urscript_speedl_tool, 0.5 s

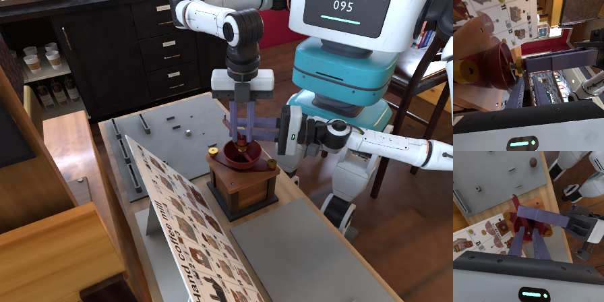R 24 460 575, 0 100 0, 100 0 -6, 23. L 6 475 629, -99 -1 14, 1 -100 0, 25. Base. Camera 1455, -2 66 75, 100 3 0

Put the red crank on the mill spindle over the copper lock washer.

speedl(in_tool([0.000, 0.000, 0.000, 0.00, 0.00, 0.00]), a=5) # right
rq_move(255) # right
speedl(in_tool([0.000, 0.001, 0.002, 0.00, 0.00, 0.00]), a=5) # left
rq_move(211) # left
set_base([0.000, 0.000, 0.000])
